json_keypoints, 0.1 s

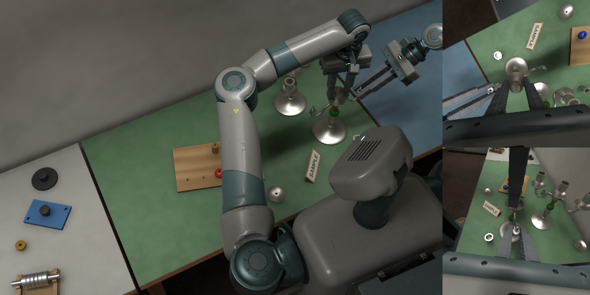R 518 -309 152, 9 76 -64, 99 -12 0, 17. L 514 -227 191, 0 0 -100, 21 98 0, 37. Base. Camera -280 407 1388, 53 -17 -83, -38 -92 -5
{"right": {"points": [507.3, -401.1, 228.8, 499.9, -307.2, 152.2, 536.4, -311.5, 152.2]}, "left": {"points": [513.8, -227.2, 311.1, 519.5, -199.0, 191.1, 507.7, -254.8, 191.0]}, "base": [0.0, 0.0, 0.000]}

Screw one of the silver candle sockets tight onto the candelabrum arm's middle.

{"right": {"points": [507.3, -401.0, 229.0, 508.3, -308.3, 152.1, 528.1, -310.6, 152.1]}, "left": {"points": [514.2, -226.7, 311.0, 520.2, -196.1, 191.1, 507.6, -256.7, 191.0]}}
